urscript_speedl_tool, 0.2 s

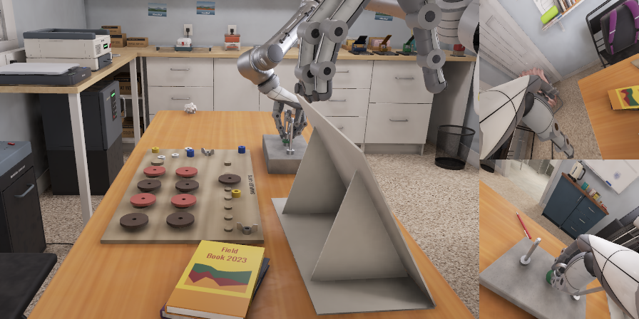R 151 368 1259, 0 100 0, 100 0 5, 11, tips 16 35 134, 26 61 136, 7 63 135, -11 46 60. L 119 65 392, 0 100 0, 96 0 28, 104, tips 9 10 133, 25 -112 135, 6 -113 135, -11 -113 131. Base. Camera 453, 1 34 94, 100 -2 0

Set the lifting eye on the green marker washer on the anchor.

speedl(in_tool([-0.002, -0.003, 0.012, 0.00, 0.00, 0.00]), a=5) # right
rq_move(255) # right
set_thumb([-0.005, 0.000, 0.000]) # right
set_index([0.000, 0.000, 0.000]) # right
set_middle([0.000, 0.000, 0.000]) # right
set_ring([0.000, 0.000, 0.000]) # right
speedl(in_tool([0.000, 0.000, 0.000, 0.00, 0.00, 0.00]), a=5) # left
rq_move(0) # left
set_thumb([0.000, 0.000, 0.000]) # left
set_index([0.000, 0.000, 0.000]) # left
set_middle([0.000, 0.000, 0.000]) # left
set_ring([0.000, 0.000, 0.000]) # left
set_base([0.000, 0.000, 0.00])
